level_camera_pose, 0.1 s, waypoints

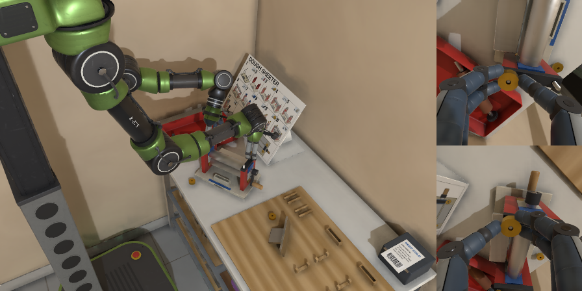R 128 1071 1088, -1 100 0, -32 -1 -95, 17, tips 0 -18 145, 12 15 146, -12 18 146. L -23 1071 1179, 1 100 0, -46 1 -89, 18, tips 0 19 145, 12 -15 146, -12 -17 146. Base. Camera 1223, 0 69 73, 100 0 0
R532768522499600500468499405017t500500500i500500500m500500500 L494768545501600500454501411018t500500500i500500500m500500500 B500500500

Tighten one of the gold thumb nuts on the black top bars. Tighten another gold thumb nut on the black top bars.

R531768522500600500481500402020t500498500i500502500m500502500 L494767545500600500466500406021t500502500i500498500m500498500
